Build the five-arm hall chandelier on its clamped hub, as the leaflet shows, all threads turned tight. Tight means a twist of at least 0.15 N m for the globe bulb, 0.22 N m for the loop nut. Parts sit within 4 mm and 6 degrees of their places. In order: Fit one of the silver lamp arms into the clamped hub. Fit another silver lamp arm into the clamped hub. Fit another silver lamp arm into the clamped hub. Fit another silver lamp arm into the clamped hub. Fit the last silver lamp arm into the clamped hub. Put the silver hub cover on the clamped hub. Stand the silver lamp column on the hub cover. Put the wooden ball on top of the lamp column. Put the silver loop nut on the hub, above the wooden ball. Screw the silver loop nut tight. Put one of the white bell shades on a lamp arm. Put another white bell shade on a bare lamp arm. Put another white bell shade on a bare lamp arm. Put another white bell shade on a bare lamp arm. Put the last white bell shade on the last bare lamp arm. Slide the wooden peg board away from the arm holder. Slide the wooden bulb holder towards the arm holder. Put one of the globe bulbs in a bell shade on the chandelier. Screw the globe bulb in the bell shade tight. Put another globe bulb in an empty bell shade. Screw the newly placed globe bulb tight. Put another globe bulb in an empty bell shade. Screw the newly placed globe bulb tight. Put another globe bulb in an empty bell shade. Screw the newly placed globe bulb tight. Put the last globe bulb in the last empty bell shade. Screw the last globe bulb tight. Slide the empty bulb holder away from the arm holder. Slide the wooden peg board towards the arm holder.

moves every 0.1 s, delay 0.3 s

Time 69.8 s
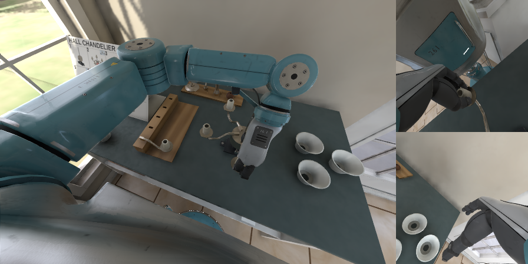C555 R632550299500600500535500594096t515488623i521606624m504606625e624557232 L529587284502600507535493593017t515469624i522437625m504437625e473540320 E520556

L500508501
L500507501
L500506501
L500504501t501487496m501507497
hold
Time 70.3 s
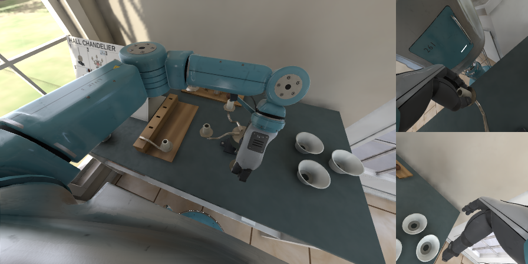C555 R632550299500600500535500594096t515488623i521606624m504606625e624557232 L529591284502600507535493593017t515469624i522437625m504436625e473542320 E520556

hold
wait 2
L501500502500501500500t501494499i499505499m500503499
Lt500499500i500501500m500501500
Lt500501500i500499500m500499500
Lt500502500i500499500m500499500
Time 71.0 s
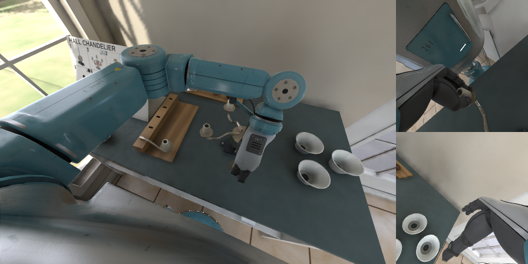C555 R632549299500600500535500594096t515488623i521606624m504606625e624557232 L529592284502600507536493593018t515469624i522436625m504436625e473542320 E520556

Lt500503500i500499500m500498500
Lt500503500i500498500m500498500
Lt500508500i500492499m500492499
Lt500508500i499492499m500492499
hold
Li499498500m500499500
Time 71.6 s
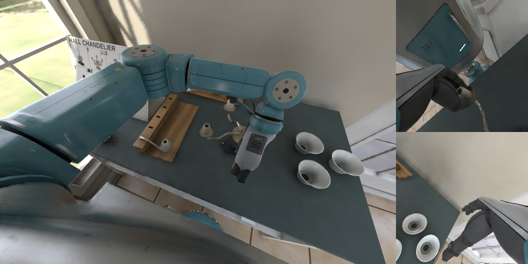C555 R632550299500600500535500594096t515488623i521606624m504606625e624557231 L529592284502600507536493593025t515472624i522432626m504432626e473542320 E520556

L500496499i500501500
L500486499
L500476500
L499471501
L492470508500494500500e487482506
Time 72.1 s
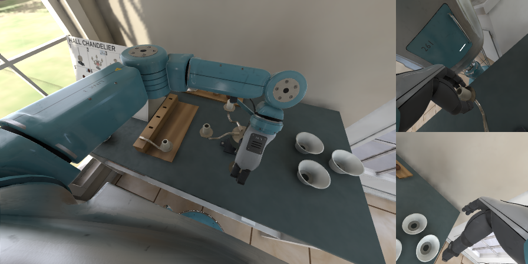C555 R632550299500600500535500594096t515488623i521606624m504606625e624557231 L529591284502600507536493593038t515479624i521426625m504426625e473541320 E520556

L479473521499482500500e464484513
L468476532499472499500e444488516
L462477538499468499500e434490513
L461477539499467499500e432491507
L462477539499466499500e435492501
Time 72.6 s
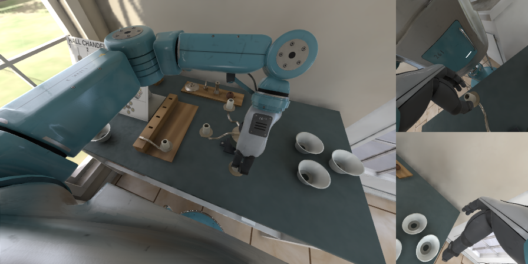C555 R632550299500600500535500594096t515488623i521606624m504606625e624557231 L521576292501600507514493599038t515480624i521426625m504426625e459534324 E520556

L461477539499466499500e438492495
L461477539499466500500e440490489
L461476539499467500500
L461477539499467499500
L461477540500466499500
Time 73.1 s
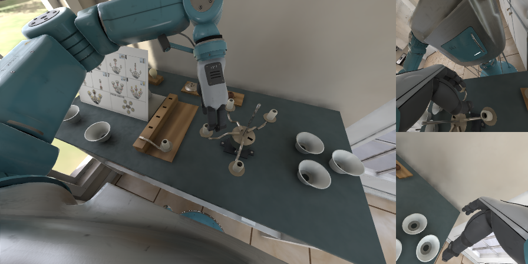C555 R632549299500600500535500594096t515488623i521606624m504606625e624557231 L503564311500600506459495591038t515480624i521426625m504426625e425528323 E520556

L461477540500466500500
L461476539500467500500
L461477539499467499500e473493482
L461477539499466499500e476492482
L461477539500466499500e481492485
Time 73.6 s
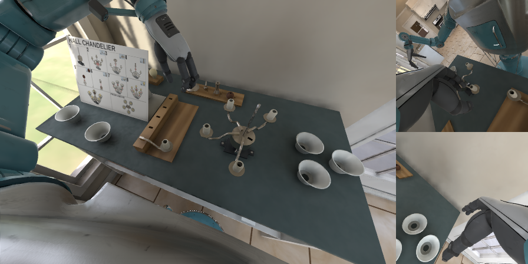C555 R632549299500600500535500594096t515488623i521606624m504606625e624557231 L482552332498600504414497550038t515480624i521426625m504426625e403526314 E520556

L461477539500467499500
L461477539500467500500
L462477538500467500500
L465478536500469499500
L470482531500474499500
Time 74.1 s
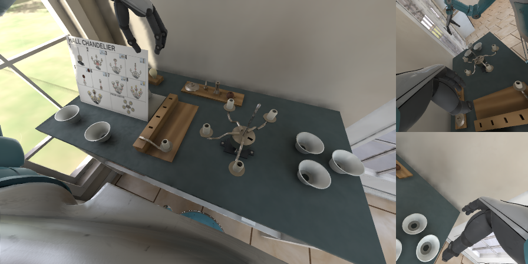C555 R632549299500600500535500594096t515488623i521606624m504606625e624557231 L459538354499600501401499485038t515480624i521426625m504426625e394522307 E520556

L476486524500480500500
L485491516500486501500
L494496508
L499499502
hold
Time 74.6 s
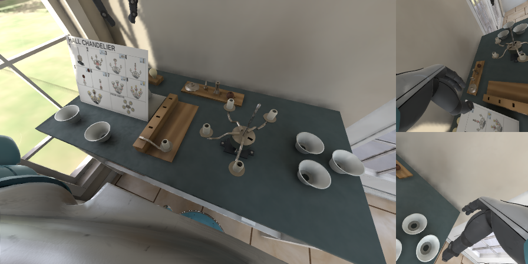C555 R632549299500600500535500594096t515488623i521606624m504606625e624557231 L445529369500600500417500445038t515480624i521426625m504426625e394519306 E520556

hold
R492491500500498500500t500505501i500495501m500495500e501493502
R482483501500495500500t500510501i500490501m500489500e503485502
R465487502501490500500t500511501i500488501m500488500e505485496
R450498503502486500500t500512500i500488500m500488500e505489493
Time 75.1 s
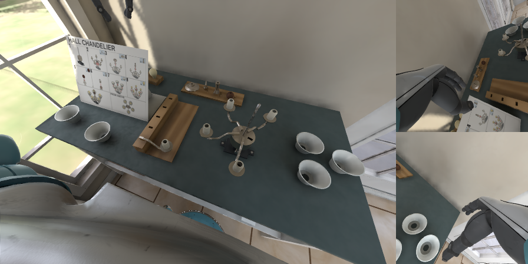C555 R631548299500600500534500594096t515489623i521605625m504606625e624556232 L444529369500600500417500444038t515480624i521426625m504426625e394519306 E520556

R440504504502483501500t500512500i500489500m500488500e505489492
R436504505501482502500t500512500i500489500m500488500e505485494
R435504504501482502500t500512500i500489500m500488500e500488506
R435505503501481502500i500496500m500498500e494498518
R435506504501481502500t500501500m500499500
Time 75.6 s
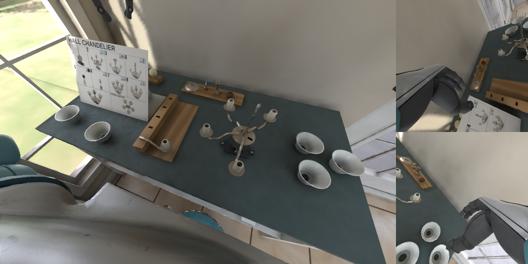C555 R605546301500600502510498599064t515507624i521586626m504586625e627548230 L444529369500600500417500444038t515480624i521426625m504426625e394519306 E520556

R435506505502481501500t500499500i500499500m500499500
R435508505502481501500t501510499i500491499m500494499
R436510504502482501500t500501500i500498500m500498500
R437512504501482502500t500507500i500496500m500497500
R438514504501482502500t499497500i500503500m500500501
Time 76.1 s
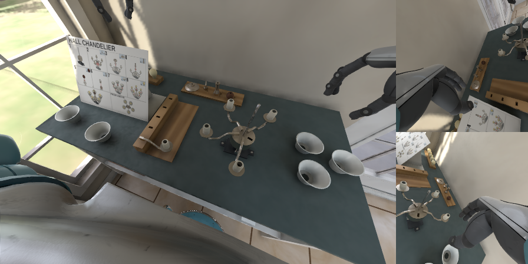C555 R571549303498600504476496597051t515514624i521579625m504580625e621550244 L444529369500600500417500444038t515480624i521426625m504426625e394519306 E520556

R438516504501482501500
R438517504502482501500i500502500
R439519504502483501500t500498500
R440521504502483501500
R440523504501483501500
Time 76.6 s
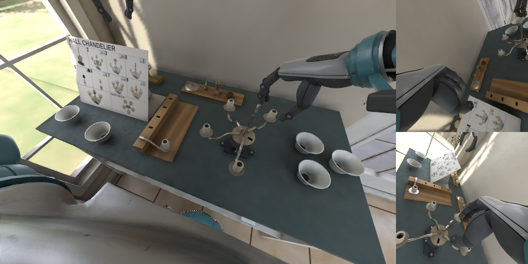C555 R538557305495600505446493584047t515516624i521578625m504579626e606555261 L445529369500600500417500444038t515480624i521426625m504426625e394519306 E520556

R441524504501483501500
R441525504502483502500
R442525504502484502500
R442526504502484501500
R441526505502483501500
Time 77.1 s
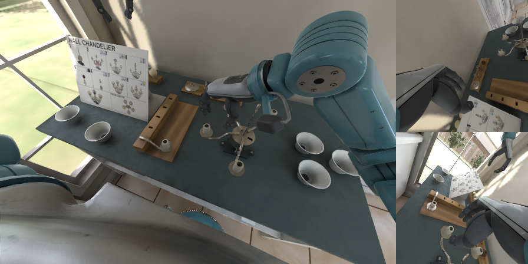C555 R506569307492600505423491563048t515515624i521578625m504579626e587562272 L444529369500600500417500444038t515480624i521426625m504426625e394519306 E520556

R442527504502483501500e466493512
R446529504501484501500e475478514
R464536504501489501500e487479510
R482541503e497488505
R495536502e503495501
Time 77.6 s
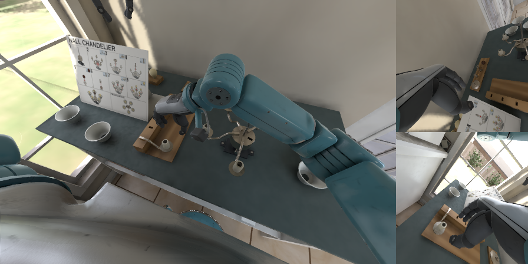C555 R475583309490599504408489537048t515515624i521578625m504579626e568560279 L445529369500600500417500444038t515480624i521426625m504426625e394519306 E520556

R500526502500500501500e503501499
R501514501
hold
hold
hold
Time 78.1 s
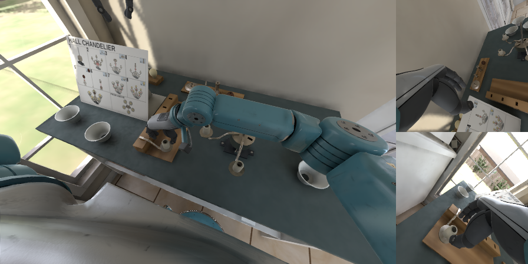C555 R470599310489599504406488532048t515515624i521578625m504579626e567558280 L445529369500600500417500444038t515480624i521426625m504426625e394519306 E520556

hold
R500505500t500505500i500495500m500494499
R501511499500501500500
R501513499i500495500m500494500
R500512500t500504500i500495500m500495500
R500512500t500504500i500495500m500495500
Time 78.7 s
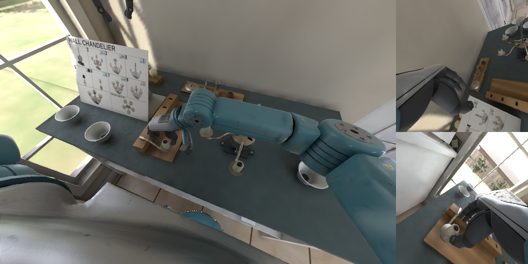C555 R470601310489599504406488533042t515518624i521575625m504574625e567559279 L444529369500600500417500444038t515480624i521426625m504426625e394519306 E520556

R500511500i500495500m500495500
R501507500t500504500i500495500m500495500
Rt500504500i500495500m500495500
R500500500t500504500i500495500m500495500
Rt500504500i500495500m500495500
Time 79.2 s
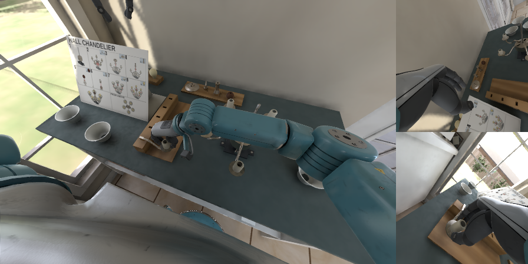C555 R470607310489599504407488533030t515523624i521568625m504567625e567562278 L444529369500600500417500444038t515480624i521426625m504426625e394519306 E520556

Rt500504500i500499500m500495500
Rt500504500i500501500m500495500
Rt499500500i500498500m500499500
Rt500505499i500493499m500498499
Rt500510497i500490497m500497498
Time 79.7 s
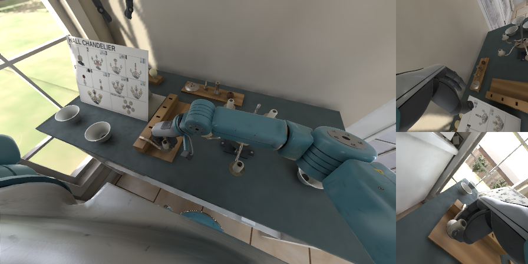C555 R470607310488599504407488533020t515528625i521565626m504561626e567562278 L444529369500600500417500444038t515480624i521426625m504426625e394519306 E520556

Rt501511497m500496498
hold
R500494500i499492498
R500484500
R500475500
R500472500
R506472498i499491497e508479505
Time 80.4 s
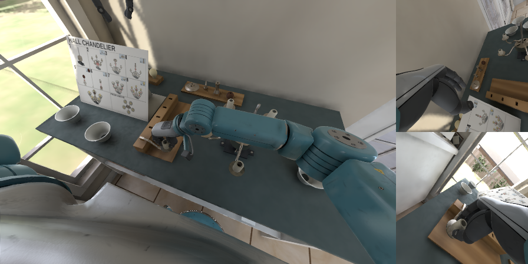C555 R471605310489599504407488534018t515529624i522563626m504561625e568561279 L444529369500600500417500444038t515480624i521426625m504426625e394519306 E520556

R517475494499500500500t501512497i499490497m500496498e519478502
R533478490498500500500t502513496i499489496m500495498e532483496
R547480486497500499500t502514496
R556481483496501499500
R559481481496501499500
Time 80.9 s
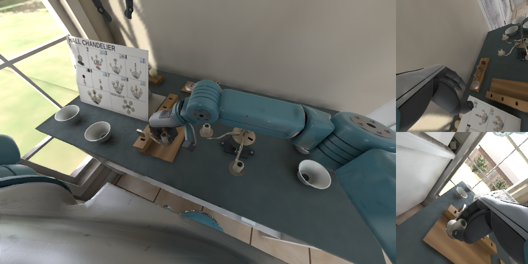C555 R478590308489599503407488534017t515529624i521563626m504560625e575552279 L444529369500600500417500444038t515480624i521426625m504426625e394519306 E520556

R560482481496501499500
R560483482496500499500
R561484484496501498500e546489465
R562486487496502498500e543489461
R563488491498505498500e540491456
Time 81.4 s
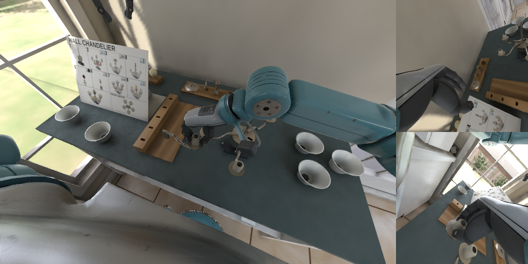C555 R505581299490599498407491536017t516529624i521563625m504560625e602548266 L444529369500600500417500444038t515480624i521426625m504426625e394519306 E520556

R564492494500509497500e537492451
R565495496501513496500
R565497499502514496500
R562498501502513496500
R557499502502512496500
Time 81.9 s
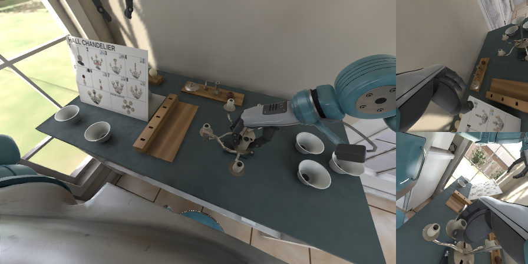C555 R538575293493600497411495545017t516529624i521563625m504560625e622543242 L444529369500600500417500444038t515480624i521426625m504426625e394519306 E520556

R543504501501509497500t500514496
R523513501501505498500
R509515501
hold
hold
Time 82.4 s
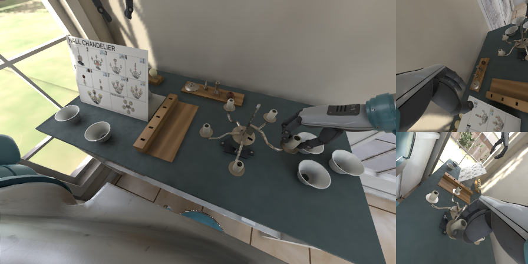C555 R566576293498600501422498562017t515529624i521563625m504560625e629542223 L444529369500600500417500444038t515480624i521426625m504426625e394519306 E520556

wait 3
R500500500
hold
hold
R500504501499499501500
R500508501499498501500
R500509501
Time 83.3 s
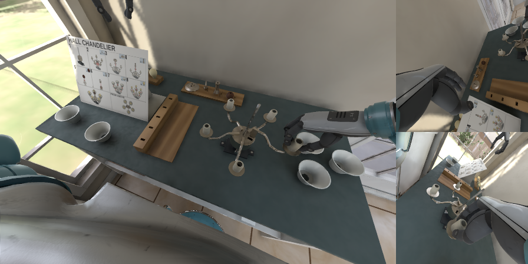C555 R567579294499600501422498563017t515529624i521563625m504560625e629543223 L444529369500600500417500444038t515480624i521426625m504426625e394519306 E520556

R500507501500499501500
R500506500
R500506500
R500506500
R500506500
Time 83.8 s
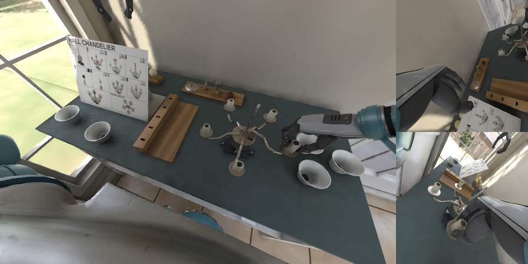C555 R567583294497600500421498561017t515529624i521563625m504560625e629545223 L444529369500600500417500444038t515480624i521426625m504426625e394519306 E520556

R500504500
hold
hold
hold
hold
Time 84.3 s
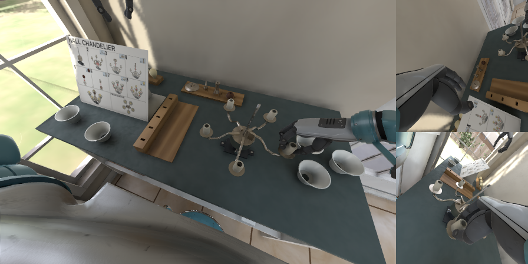C555 R567585294497600500421498561017t515529624i521563625m504560625e629546222 L444529369500600500417500444038t515480624i521426625m504426625e394519306 E520556

R500504500
R500508500e500499500
R500510500
R499509500
R499509500
R499508500
R500507501t501516495m501498499
